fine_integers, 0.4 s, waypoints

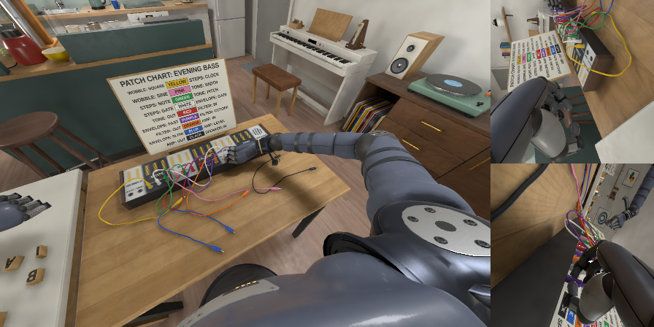R 600 -146 66, 78 50 -37, -54 84 0, 0, tips 16 36 105, 18 57 108, 7 45 63, -11 44 56, -22 42 50. L 504 441 176, 70 12 -70, -18 98 -1, 10, tips 17 -29 107, 17 -65 107, 6 -43 74, -10 -40 66, -21 -40 59. Base. Camera 118 -27 605, 58 -24 -78, -38 -93 0
60030,-14642,6592,-5541,18891,3767,0,1632,3628,10512,1845,5662,10808,664,4473,6291,-1058,4352,5552,-2195,4204,5043,50380,44107,17600,-2146,23405,814,1020,1700,-2908,10661,1748,-6522,10747,614,-4336,7407,-1027,-4008,6592,-2127,-3957,5912,0,0,0

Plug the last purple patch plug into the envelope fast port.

59879,-14686,6637,-5545,18918,3745,318,1653,3275,10583,1840,5942,10824,666,4471,6300,-1081,4380,5513,-2149,4200,5045,50561,43998,17568,-2140,23425,831,1051,1706,-2905,10661,1729,-6480,10728,607,-4352,7435,-1033,-3998,6583,-2125,-3961,5842,3,-2,1
